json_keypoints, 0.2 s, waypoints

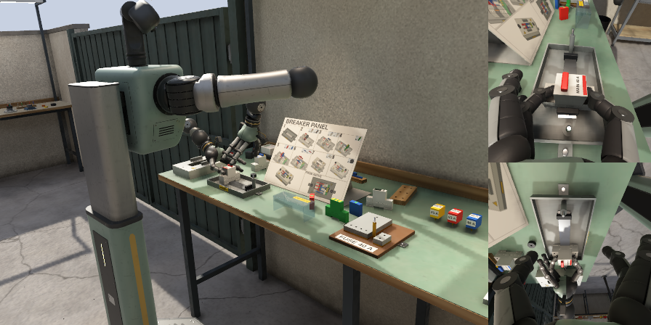R 421 -105 151, -2 31 -95, -100 -3 1, 104, tips 0 -62 145, 23 102 129, 0 60 147, -23 102 129. L 441 33 61, -6 -86 -50, -100 6 0, 38, tips 0 29 144, 23 -79 145, 0 -26 146, -23 -79 145. Base. Camera -629 -1232 603, 65 70 -29, 72 -69 -6
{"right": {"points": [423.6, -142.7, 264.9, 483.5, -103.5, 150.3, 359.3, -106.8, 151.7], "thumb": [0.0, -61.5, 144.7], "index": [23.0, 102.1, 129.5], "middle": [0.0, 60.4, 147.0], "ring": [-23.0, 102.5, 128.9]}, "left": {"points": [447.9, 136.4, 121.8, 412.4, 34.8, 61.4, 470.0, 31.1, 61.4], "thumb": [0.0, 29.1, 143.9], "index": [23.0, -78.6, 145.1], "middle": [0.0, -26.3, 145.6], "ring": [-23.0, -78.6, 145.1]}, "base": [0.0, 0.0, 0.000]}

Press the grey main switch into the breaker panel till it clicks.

{"right": {"points": [423.3, -142.7, 265.1, 483.1, -103.5, 150.4, 358.9, -106.8, 151.8], "thumb": [0.0, -61.6, 144.6], "index": [23.0, 102.0, 129.7], "middle": [0.0, 60.3, 147.0], "ring": [-23.0, 102.6, 128.8]}, "left": {"points": [447.5, 136.0, 114.0, 420.1, 33.9, 53.4, 462.8, 31.1, 53.9], "thumb": [0.0, -5.9, 128.5], "index": [23.0, -78.3, 145.3], "middle": [0.0, 22.9, 116.7], "ring": [-23.0, -78.3, 145.3]}, "base": [0.1, -0.2, 0.000]}
